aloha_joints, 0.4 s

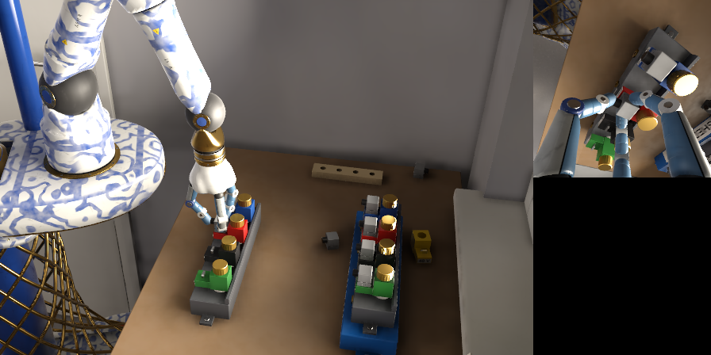R joints 45 22 16 138 -18 19 4, 334 -158 905, 4 -1 -100, 95 -30 4, 24, tips 0 -19 145, 17 10 146, -19 10 145. Torso joints 586. Base. Camera 301 -1218 1758, 10 81 -58, 99 -13 0
[0.791, 0.390, 0.285, 2.407, -0.309, 0.331, 0.073, 0.17, 0.000, -0.019, 0.145, 0.017, 0.010, 0.146, -0.019, 0.010, 0.145, 0.586, 0.000, 0.000, 0.000]

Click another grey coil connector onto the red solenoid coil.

[0.794, 0.384, 0.288, 2.410, -0.307, 0.330, 0.070, 0.17, 0.000, -0.020, 0.145, 0.018, 0.010, 0.146, -0.019, 0.010, 0.145, 0.587, 0.000, 0.000, 0.000]
